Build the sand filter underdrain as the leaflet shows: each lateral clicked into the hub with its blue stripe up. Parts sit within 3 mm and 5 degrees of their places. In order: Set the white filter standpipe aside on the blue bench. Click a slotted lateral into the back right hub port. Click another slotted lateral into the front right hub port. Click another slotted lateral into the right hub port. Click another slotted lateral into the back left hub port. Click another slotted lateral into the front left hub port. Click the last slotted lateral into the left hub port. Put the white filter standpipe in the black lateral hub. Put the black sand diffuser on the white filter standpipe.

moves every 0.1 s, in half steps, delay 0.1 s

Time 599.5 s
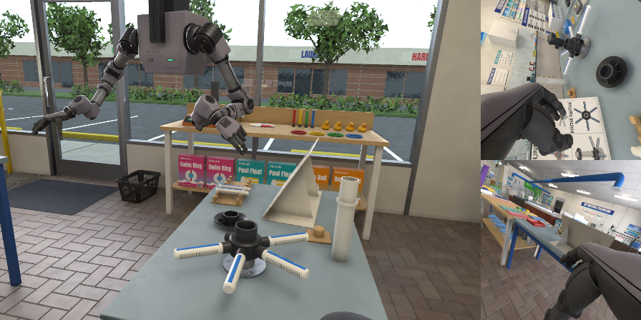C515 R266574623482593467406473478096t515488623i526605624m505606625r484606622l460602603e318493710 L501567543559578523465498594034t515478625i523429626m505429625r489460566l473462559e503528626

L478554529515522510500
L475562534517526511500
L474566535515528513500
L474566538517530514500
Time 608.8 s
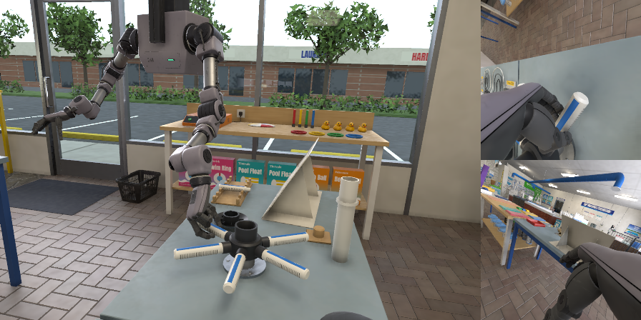C515 R266574623482593467406473478096t515488623i526605624m505606625r484606622l460602603e318493710 L482611460564577498559452565024t514474625i522435625m505434625r488458556l472461552e472533550

L500500500t500502500i500497500m500497500
Lt500506500i501494500m500493500r500501503l500500502
Lr500501505l500501505
L496492499t501503500m500497500r500500507l500502505
L486480500t501500500m500501500r500501506l500501504
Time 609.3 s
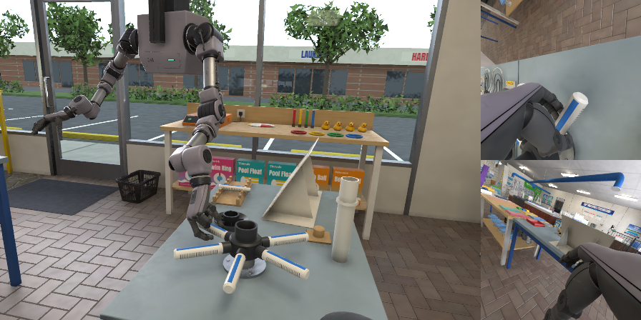C515 R266574623482593467406473478096t515488623i526605624m505606625r484606622l460602603e318493710 L482611460564577499559452565035t514479624i523430625m505428625r488459559l473462555e472533550

L473466501r500501505l500500503
L466454504500498500500t500499500m500501501
L470444523500496500500
L480438554497490501500r500500501
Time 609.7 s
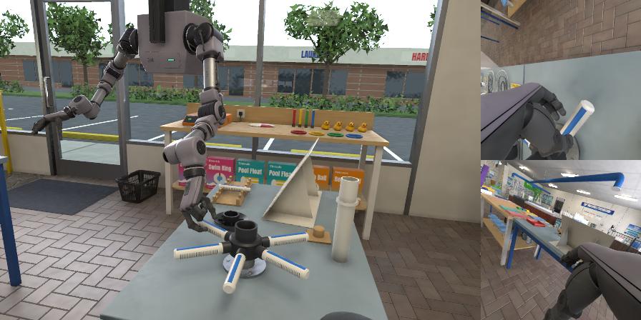C515 R266574623482593467406473478096t515488623i526605624m505606625r484606622l460602603e318493710 L477603461564577499558452566034t515478624i523429625m505429625r489460565l473462559e472534552

L493448585497486501500
L504466602497486501500
L509482608496486502500
L512496614496484502500
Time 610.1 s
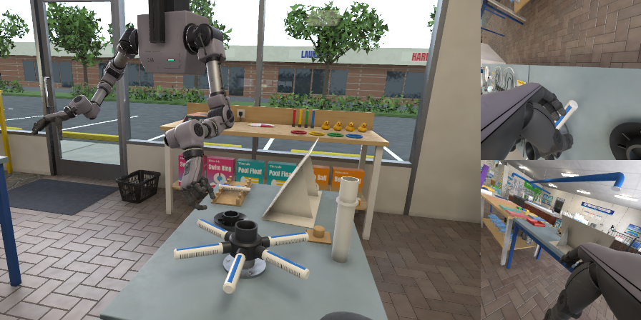C515 R266574623482593467406474478096t515488623i526605624m505606625r484606622l460602603e318493710 L475593478564577501553455572034t515478624i523429625m505429626r489460566l473462559e480539567

L513508613499484502500
L513514613499484502500
L516514612496484502500
L516514612496484502500
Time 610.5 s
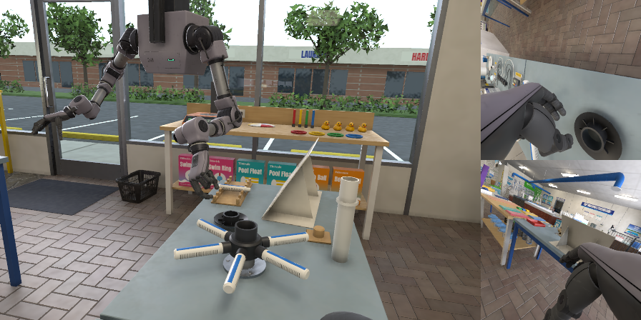C515 R266574623482593467406474478096t515488623i526605624m505606625r484606622l460602603e318493710 L478594502562578506546458578034t515478624i523429625m505429626r489460566l473462559e489541588

L518514613498484503500
L516514612498486503500
L519514612497486501500
L518514613497484501500
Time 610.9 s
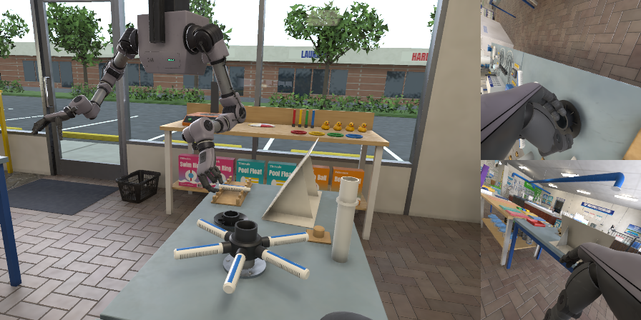C515 R266574623482593467406474478096t515488623i526605624m505606625r484606622l460602603e318493710 L481597525559580510538461584034t515478624i523429625m505429626r489460566l473462559e494538610

L519512612498484503500
L520512610498486503500
L520514613498486503500
L519514612498486503500
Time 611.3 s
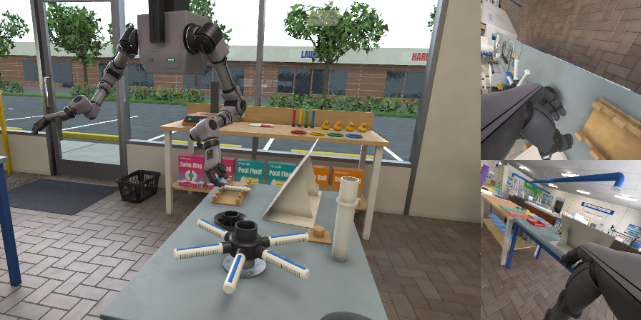C515 R266574623482593467406474478096t515488623i526605624m505606625r484606622l460602603e318493710 L485599548557581515529464588034t515478624i523429625m505429626r489460566l473462559e494530631

L518516606498486503500
L521522601498486503500
L519530583499490502500
L517534550
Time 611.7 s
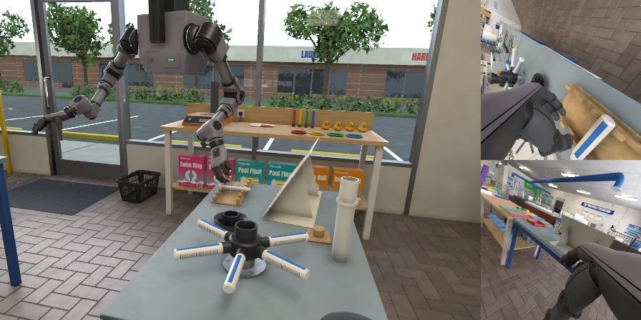C515 R266574623482593467406473478096t515488623i526605624m505606625r484606622l460602603e318493710 L488603570553583519521466592034t515478624i523429625m505429626r489460566l473462559e493518649

L510528521501498503500
L504514508
L501504503
hold
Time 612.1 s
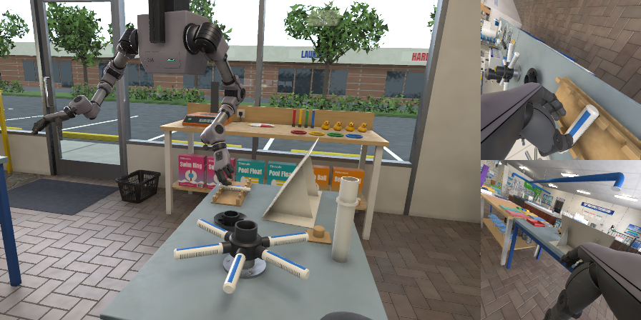C515 R266574623482593467406473478096t515488623i526605624m505606625r484606622l460602603e318493710 L490608575552583519520466592034t515478624i523429625m505429626r489460566l473462559e493515651

hold
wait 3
L509512501499500497500
L518524502
L519530503
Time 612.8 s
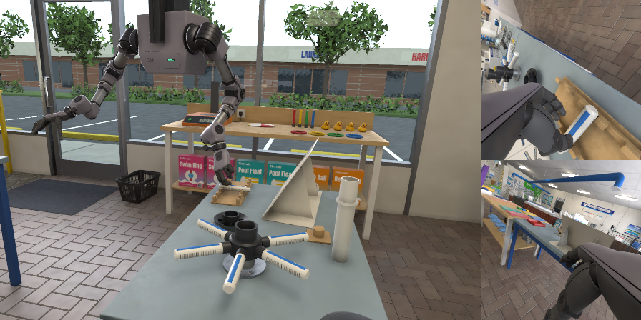C515 R266574623482593467406473478096t515488623i526605624m505606625r484606622l460602603e318493710 L490609575552583519520466592034t515478624i523429625m505429626r489460566l473462559e493516651

L518526505
L515522506
L514522507t500498500i500501500m500502500
L514522505t500495500i500504500m500506500
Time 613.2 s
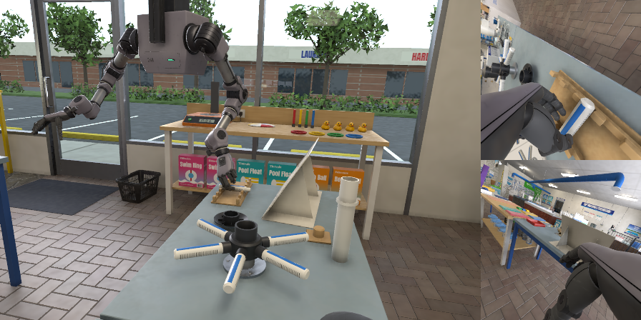C515 R266574623482593467406473478096t515488623i526605624m505606625r484606622l460602603e318493710 L494614576553583519520466592034t515478624i523429625m505429626r489460566l473462559e497516648

L512520503
Lt500496500i500504500m500506500
L502504501t500496500i500504500m500506500
Lt500501500i500504500m500500499
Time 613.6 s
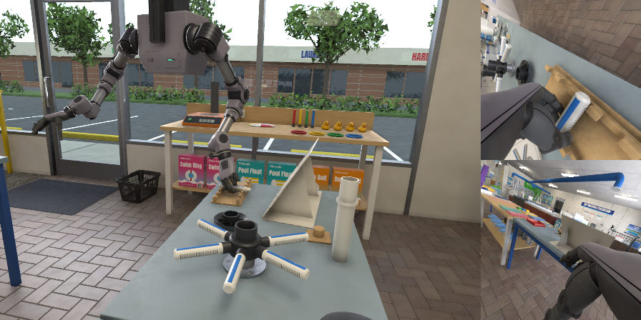C515 R266574623482593467406473478096t515488623i526605624m505606625r484606622l460602603e318493710 L497618577553583519520466592025t515474624i522433625m505434626r489460566l473462559e498517647

Li500504500
Li500504500m500499499
Lt500493498i500501499m500503499
L500498500t502480495i500506498m500509498r500500498l500500499
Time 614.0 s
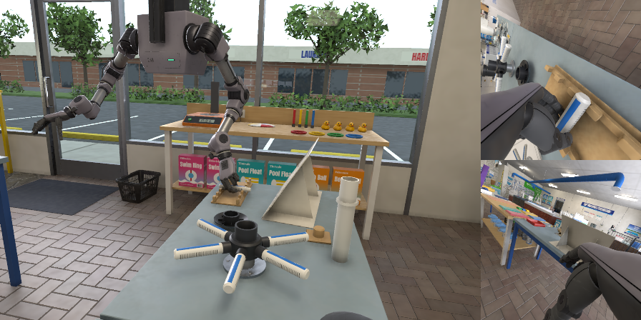C515 R266574623482593467406473478096t515488623i526605624m505606625r484606622l460602603e318493710 L497618577553583519520466592025t515476625i522437625m505435625r489460566l473462559e498517647

L500484500t503472491i499511496m500513495r500500497l500500497
L501466498t503473491i499513496m500513495
L501448491500504500500t503473490i499514495m500514494r500500497
L506440480500510500500r500500497l500500498
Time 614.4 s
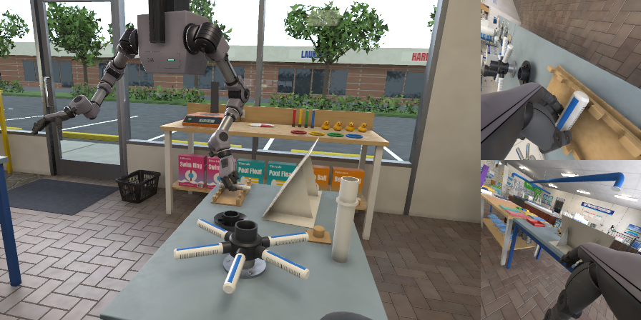C515 R266574623482593467406473478096t515488623i526605624m505606625r484606622l460602603e318493710 L497615577553583519520466592020t515472624i522436625m505436625r489460563l473462556e499515648

L509450455502522501500t503472490i499515495l500500498
L513472431503532499500m500515494r500500497l500500498
L513488417503538499500t503471489m500515493l500499498
L512496414501540498500r500499497l500499498
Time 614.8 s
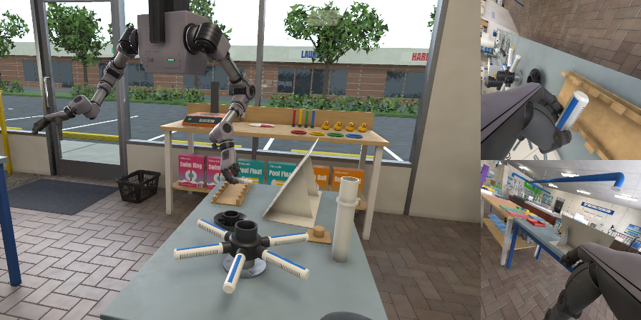C515 R266574623482593467406474478096t515488623i526605624m505606625r484606622l460602603e318493710 L498605568555583513533465588020t515472624i522437625m505436625r489460560l473462554e507512645

L514500418501540498500l500499498
L514502418503540499500
L514500418503538499500r500499499l500499499
L514500415502538501500
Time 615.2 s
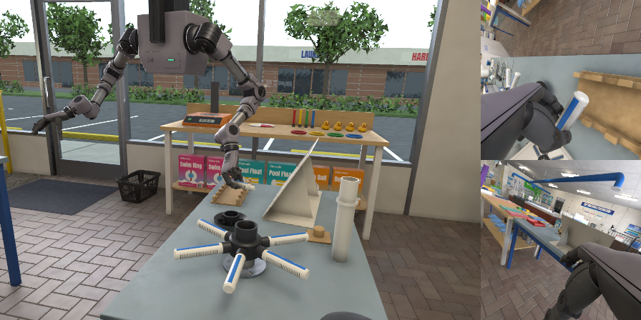C515 R266574623482593467406474478096t515488623i526605624m505606625r484606622l460602603e318493710 L501605551557582498556463574020t515472624i522437625m505437625r488459557l472461552e519514630

L514500418502538501500
L515498421503540499500r500499499
L516498419503540499500
L517496417500540500500
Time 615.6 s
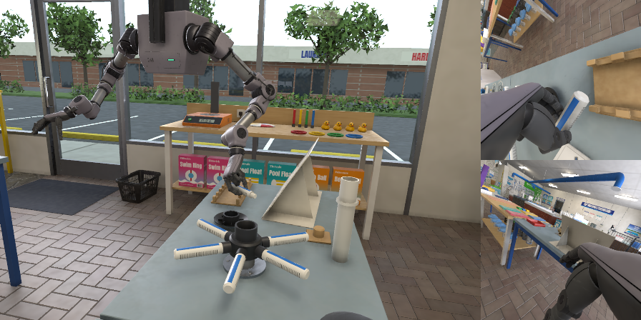C515 R266574623482593467406474478096t515488623i526605624m505606625r484606622l460602603e318493710 L504605533554582484574462555020t515472624i522437625m505437625r488458556l472460551e528513613

L519498419500538500500
L519498419500538500500
L517498422500538500500
L516500424499538502500
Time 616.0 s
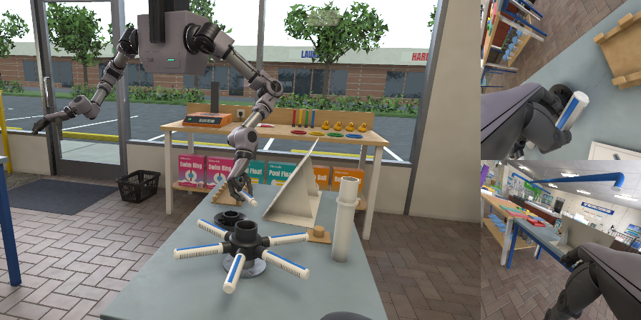C515 R266574623482593467406474478096t515488623i526605624m505606625r484606622l460602603e318493710 L508605516548582470586462533020t515472624i522437625m505437625r488457556l472460551e533510597

L515502428499536502500
L513502434497534501500
L513502441498532499500
L514504444498530499500
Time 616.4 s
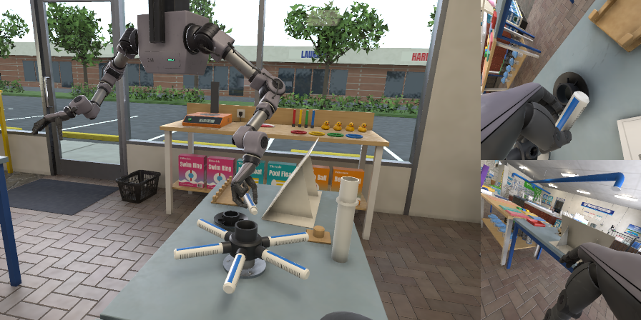C515 R266574623482593467406473478096t515488623i526605624m505606625r484606622l460602603e318493710 L511605500538582458592462510020t515472624i522437625m505437625r488457556l472460551e533509584

L513504446498530499500
L511506447497530501500
L508510445497530501500
L506514444496528502500
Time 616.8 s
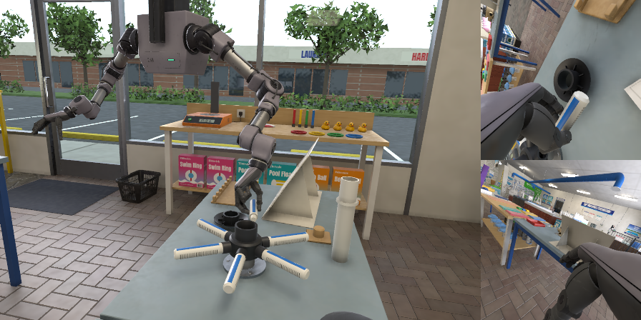C515 R266574623482593467406473478096t515488623i526605624m505606625r484606622l460602603e318493710 L513606488528581449592462491020t515472624i522437625m505437625r488457556l472460551e530511575

L501520452496522502500
L500522461497514501500
L499516480
hold
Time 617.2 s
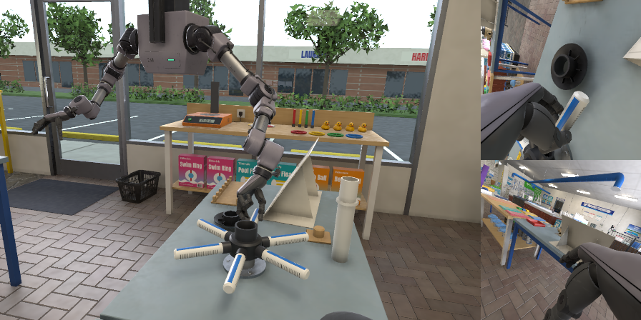C515 R266574623482593467406473478096t515488623i526605624m505606625r484606622l460602603e318493710 L513610478519580443590463477020t515472624i522437625m505437625r488457556l472460551e521517565

L502502501500500500500
hold
hold
hold
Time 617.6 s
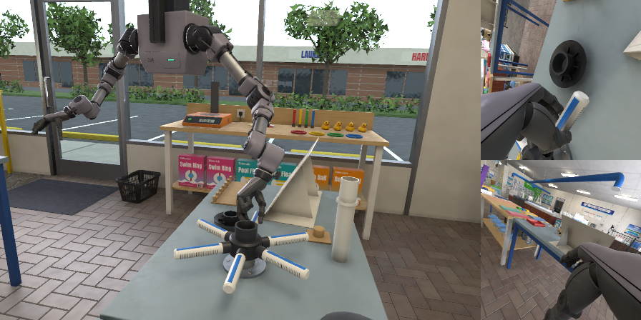C515 R266574623482593467406473478096t515488623i526605624m505606625r484606622l460602603e318493710 L513611477518580443590463477020t515472624i522437625m505437625r488457556l472460551e520518564

hold
L498498496501498496500
L496498492501496488500
L494498491501496488500
L494498491501496488500
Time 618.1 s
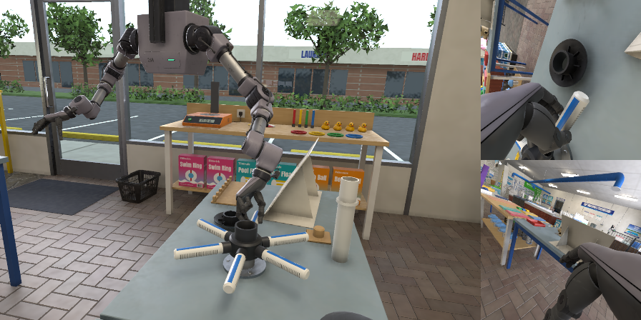C515 R266574623482593467406473478096t515488623i526605624m505606625r484606622l460602603e318493710 L513611477522580444589460478020t515472624i522437625m505437625r488457556l472460551e519519565

L496498488
L494500484
L496500481
L496500481
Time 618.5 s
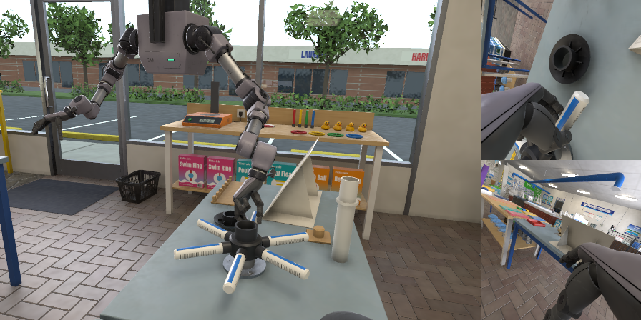C515 R266574623482593467406473478096t515488623i526605624m505606625r484606622l460602603e318493710 L512610474527579445587455479020t515472624i522437625m505437625r488457556l472460551e516521564

L496500481
L495500482
L495498479
L496500481
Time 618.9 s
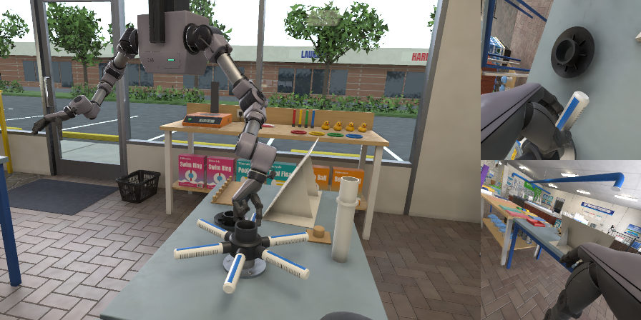C515 R266574623482593467406473478096t515488623i526605624m505606625r484606622l460602603e318493710 L511610470527579444587455479020t515472624i522437625m505437625r488457556l472460551e512522560

L494498477
L495496472
L495494472t500471489
L494494477496500499500t502470488m500513495
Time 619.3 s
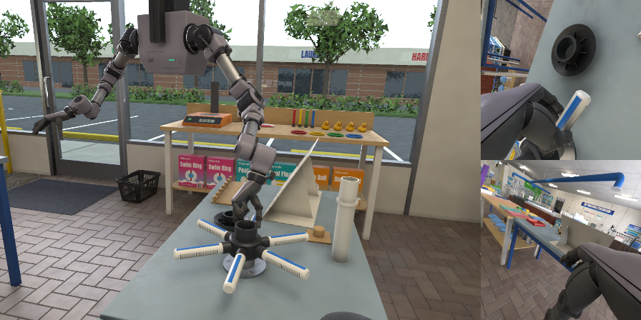C515 R266574624482593467406474478096t515488623i526605624m505606625r484606622l460602603e318493710 L511611469527579446587455479020t517472624i522437625m505437624r488457556l472460551e510523558

L498494484
L499496494
L502498504
L503498509
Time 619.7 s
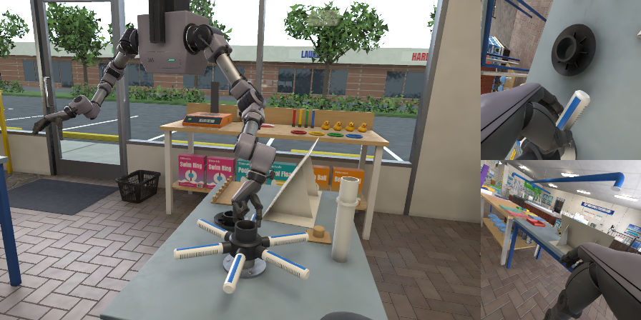C515 R266574623482593467406474478096t515488623i526605624m505606625r484606622l460602603e318493710 L511610469528579445587455479020t517472624i522437625m505437624r488457556l472460551e511523559

L502498508
hold
hold
L501500503t502477492i499511496m500511495
L500500500t501492498i500504499m500504499
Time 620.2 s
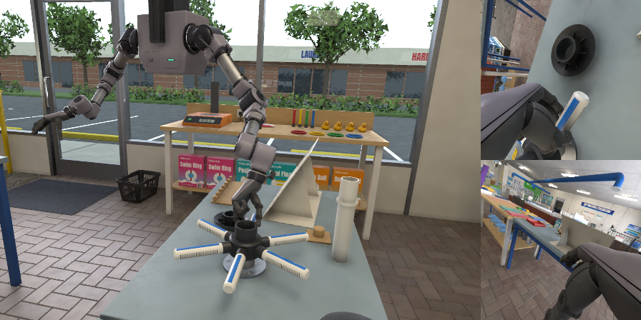C515 R266574623482593467406473478096t515488623i526605624m505606625r484606622l460602603e318493710 L511610470527578444587455479020t516472624i522437625m505437625r488457556l472460551e512522560

L500500500t500501500i500499500m500499500
hold
Li500499500m500499500
Lt500500499i500499500m500499500
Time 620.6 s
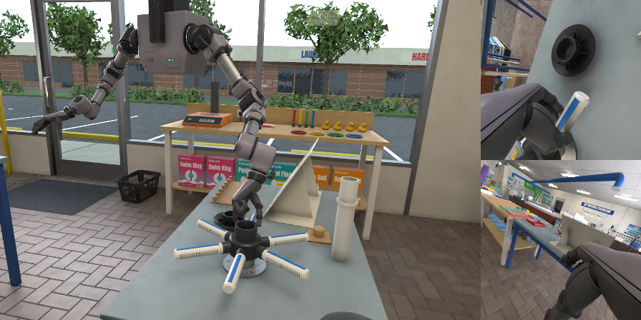C515 R266574623482593467406473478096t515488623i526605624m505606625r484606622l460602603e318493710 L511610470527578444587455479024t516474624i522435625m505435625r488457556l472460551e512522560

Lt500502500i500497500m500497500
L500500500t500505500i501494500m500494500r500501503l500501502
Lr500502506l500501504
Lt500502500r500503507l500501504
L497492505r500501506l500501505
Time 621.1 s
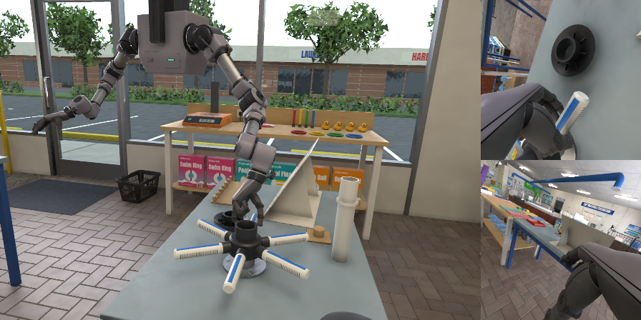C515 R266574623482593467406473478096t515488623i526605624m505606625r484606622l460602603e318493710 L511610470527578444587455479034t516478624i523429625m505429625r488459560l473461554e512522560

L494480513r500500504l500501504
L492466523t499503500i500496500m500496500l500501503
L490454529500498500500t499507500i501493500m500493500r500500502
L495444525497490501500t500510500i501490500m500490500
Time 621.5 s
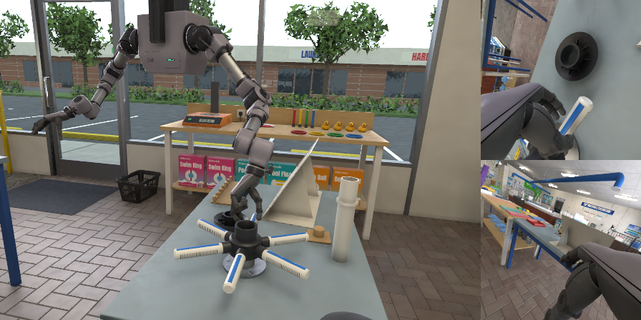C515 R266574623482593467406473478096t515488623i526605624m505606625r484606622l460602603e318493710 L510605473528578444587455480038t515480624i523427625m505426625r489460565l473462559e517520564

L507440514494480501500t500511500i501489500m500490500
L520446499492470502500m500492500
L530454484489466505500
L534460475489464505500
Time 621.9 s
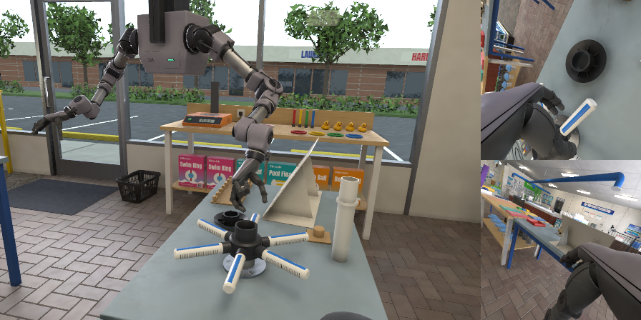C515 R266574623482593467406474478096t515488623i526605624m505606625r484606622l460602603e318493710 L512594475536576446589455496061t515491624i524415625m505415625r489460566l473462559e529511569

L536464471488464504500
L535466470488462504500
L535468470489462502500
L537468470489462502500
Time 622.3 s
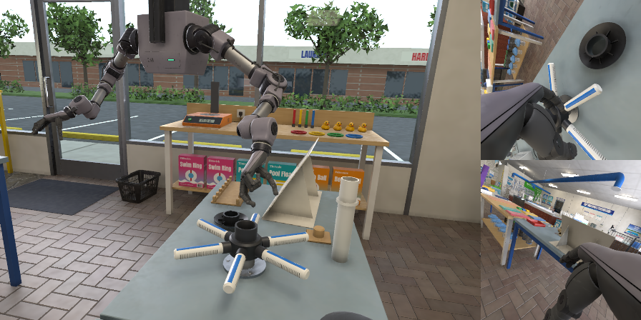C515 R266574623482593467406474478096t515488623i526605624m505606625r484606622l460602603e318493710 L520586469547573451588458523063t515492624i524415625m505414625r489460566l473462559e532505568

L537468470489462502500
L538470473489462502500
L538468473489462502500
L540468474489462502500
